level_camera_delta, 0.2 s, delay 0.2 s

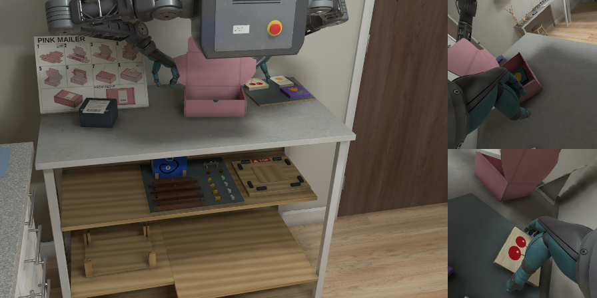R 172 806 2153, 1 100 0, -91 1 -41, 96, tips 15 -19 119, 21 113 120, 4 113 122, -13 114 118. L -202 708 1849, 0 100 1, -99 0 -11, 32, tips 15 -23 124, 21 -71 125, 4 -70 125, -13 -71 122. Base. Camera 1732, 2 47 88, 100 -4 0

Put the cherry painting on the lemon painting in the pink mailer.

R500500500500500500486t500510504i500486505m500485503r500484504 L500500500500500500501t500500500i500500500m500500500r500500500 B500500500
